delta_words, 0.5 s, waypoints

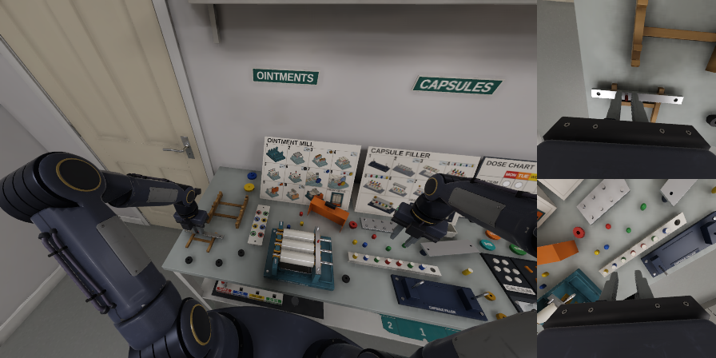R 413 533 287, 0 100 0, 76 0 -65, 30. L -288 676 400, 0 100 0, 98 1 -20, 16. Base. Camera 707, 0 69 72, 100 0 0

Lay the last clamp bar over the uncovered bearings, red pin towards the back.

R right 0 L right 0 tipaway 0 close 16 B500500500
